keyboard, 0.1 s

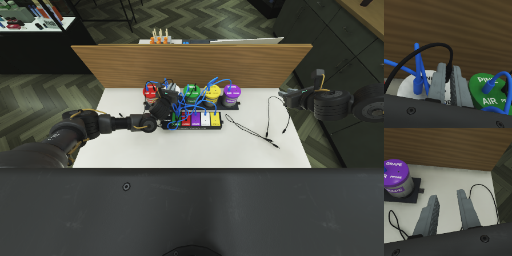R 419 438 403, 0 60 80, 95 -25 19, 28. L -107 536 544, 21 20 96, 98 0 -21, 9. Base. Head 0 63. Camera 705, 0 89 46, 100 0 0

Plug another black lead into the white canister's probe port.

L> d1 f1 x9
